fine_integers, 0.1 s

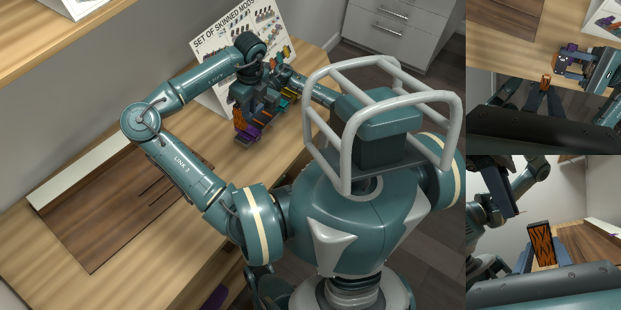R 440 111 984, -58 82 0, 82 58 -1, 37. L 381 112 1058, -1 2 -100, 57 -82 -2, 17. Base. Camera -337 350 1876, 58 -15 -80, -29 -96 -3
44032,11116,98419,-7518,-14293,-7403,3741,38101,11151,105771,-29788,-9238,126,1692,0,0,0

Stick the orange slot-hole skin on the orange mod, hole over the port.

44026,11110,98457,-7529,-14291,-7407,84,39346,9370,105437,-29854,-9245,113,1491,4,1,1
